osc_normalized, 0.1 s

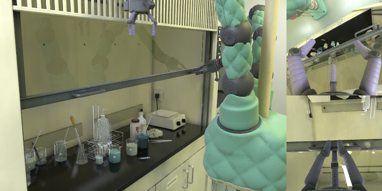R 504 -550 468, 90 0 -43, -21 87 -45, 20. L 414 271 693, 0 0 -100, 0 100 0, 102. Camera -242 1191 670, 56 -81 -19, -82 -57 1

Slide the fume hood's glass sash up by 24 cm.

[-0.002, -0.001, 0.001, 0.000, 0.000, 0.000, 0.10, 0.000, 0.000, 0.000, 0.000, 0.000, 0.000, -1.00]
